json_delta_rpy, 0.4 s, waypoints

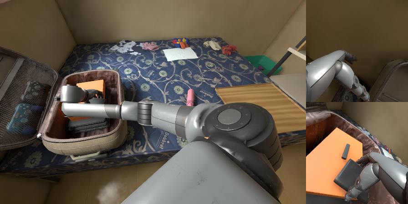R 694 -48 165, 1 0 -100, 75 -66 1, 93, tips 18 -9 123, 29 102 125, 6 99 125, -17 97 121. L 554 468 334, 90 -13 -41, 4 -92 39, 96, tips 17 13 122, 29 -106 123, 6 -107 125, -18 -107 121. Base. Head -38 50. Camera 111 -47 722, 51 -40 -76, -62 -79 0

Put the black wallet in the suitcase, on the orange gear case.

{"right": {"position": {"x": 0.1, "y": 0.2, "z": 10.4}, "rotation": {"roll": 0.0, "pitch": 0.1, "yaw": 0.0}, "grip": 1.00, "thumb": {"thumb_x": 0.0, "thumb_y": -6.9, "thumb_z": -2.5}, "index": {"index_x": 1.1, "index_y": 10.6, "index_z": -4.7}, "middle": {"middle_x": 0.0, "middle_y": 10.3, "middle_z": -1.0}, "ring": {"ring_x": -1.1, "ring_y": 10.7, "ring_z": -0.9}}, "left": {"position": {"x": 0.1, "y": 0.0, "z": -0.1}}, "head": {"pan": 0.1, "tilt": 0.0}}
